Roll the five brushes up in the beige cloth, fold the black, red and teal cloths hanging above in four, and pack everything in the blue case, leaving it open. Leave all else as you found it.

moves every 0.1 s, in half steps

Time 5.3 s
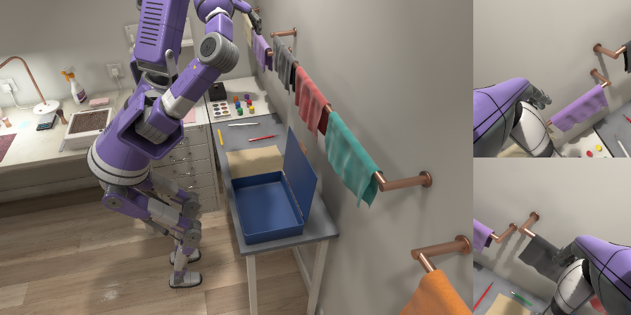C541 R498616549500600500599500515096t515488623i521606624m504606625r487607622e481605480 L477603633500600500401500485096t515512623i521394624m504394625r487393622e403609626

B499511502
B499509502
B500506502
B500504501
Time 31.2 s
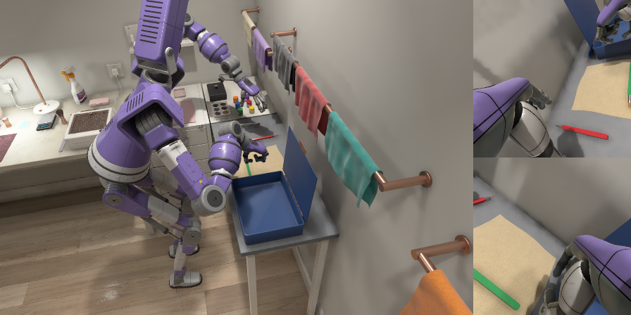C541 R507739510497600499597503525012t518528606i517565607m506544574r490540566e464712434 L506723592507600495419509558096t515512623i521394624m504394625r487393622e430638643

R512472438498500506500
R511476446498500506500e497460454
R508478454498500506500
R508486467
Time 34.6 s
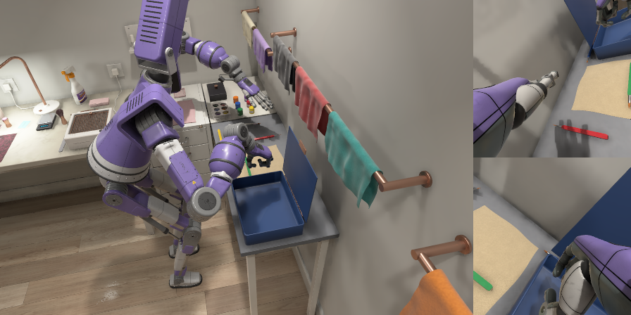C541 R509733496491600498596509525012t518528606i517565607m506544574r490540566e463702423 L506723592507600495419509558029t560399576i526362604m504347603r483360603e422660647

Lt495508510i502510508m500559524r501532517
Lt489515515i503520514m500602498r505583509
Lt481519514i502518512m501591452r507596466
Lt480516510i501511506m506546440r505561441
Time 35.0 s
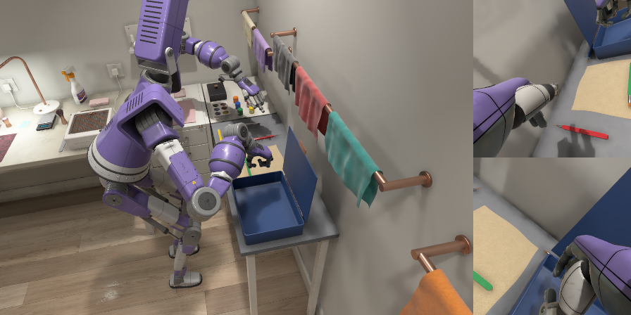C541 R509733496491600498596509525012t518528606i517565607m506544574r490540566e463702423 L506723592507600495419509558000t546413592i529384620m505452601r488446608e422660647

Lt487508504i501503501m501507466
Lt495503501i500501500m499500489
Lt499502499i500500499m499500496r500499494
Li500499499r500499496
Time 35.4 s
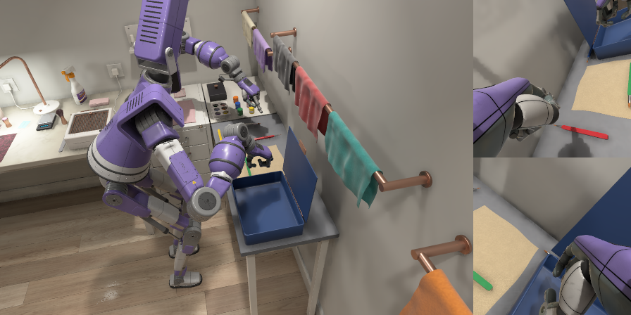C541 R509733496491600498596509525012t518528606i517565607m506544574r490540566e463702423 L506723592507600495419509558000t533421595i528392624m505460565r490463562e422660647

L499500504i501497498m500500499
L498500510502498501500
L500498519504496501500
L498498529506496500500
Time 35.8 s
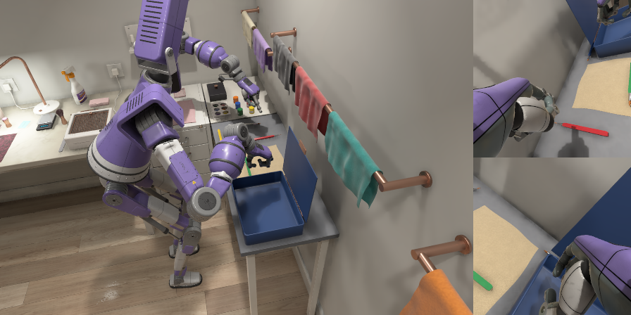C541 R509733496491600498596509525012t518528606i517565607m506544574r490540566e463702423 L506723594507600496418508557000t533422595i529394624m505460564r490462559e421660648

L497498539506494500500i500496498
L495498549508492501500e477490505
L493496555510490502500e480486503
L491494565513490500500e473488503
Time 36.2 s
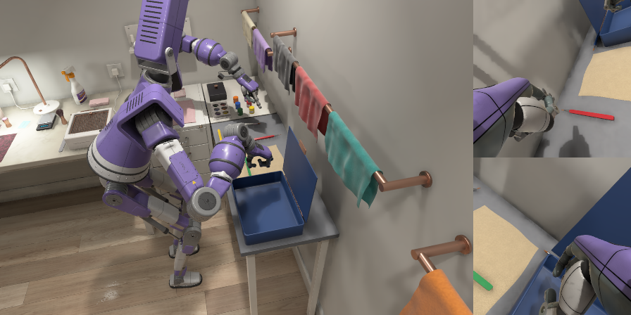C541 R509733496491600498596509525012t518528606i517565607m506544574r490540566e463702423 L505722603507600503415504553000t533422595i528394624m505460564r490462559e417658648

L488496570510488502500e466494505
L483498577510486502500e461500503
L479500575510486502500e459504502
L475500574509486503500
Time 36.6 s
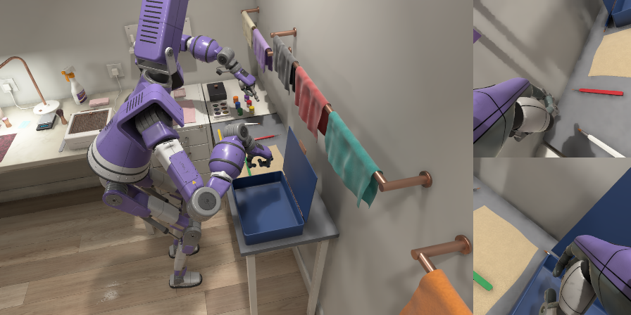C541 R509733496491600498596509525012t518528606i517565607m506544574r490540566e462702423 L502722617506599509411501546000t533422595i528394624m505460564r490462559e409658649

L472504573507484505500
L469508568503484503500
Re502500501 L468514561501486503500e457530495
L468520552499486504500e460542492
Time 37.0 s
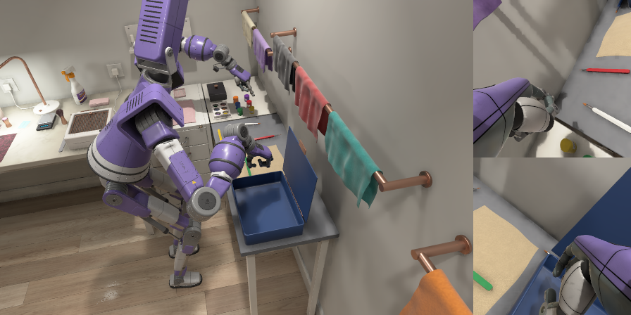C541 R509733496491600498596509525012t518528606i517565607m506544574r490540566e462702423 L495723632502599513407497536000t533422595i528394624m505460564r490462559e401661648

L471526540496488505500e469554491
L473536527492490504500e476558489
L481540512490494503500e483560488
L491540495489498502500e494560487
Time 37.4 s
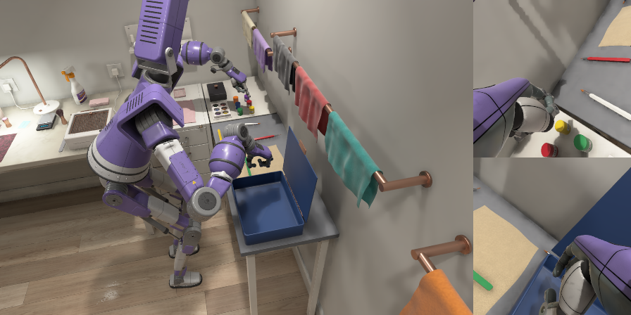C541 R509733496491600498596509525012t518528606i517565607m506544574r490540566e463702423 L490730638499600509404496529000t533422595i528394624m505460564r490462559e395672646

L503540480488502504500e507564486
R500500500 L513540464486508503500e518564485
L522538451485512501500e528566482
L531536437485516501500e537564481
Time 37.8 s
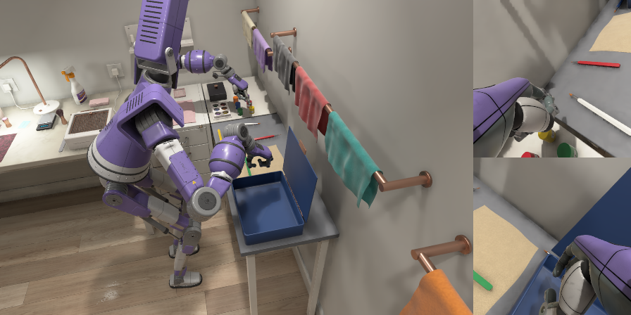C541 R509733496491600498596509525012t518528606i517565607m506544574r490540566e463702423 L492738631496600499406497534000t533422595i528394624m505460564r490462559e398685643

L538526429487518500500e547558481
L544520420490522498500e554552479
L547512417490524498500e561544479
L551504412492528497500e569538478
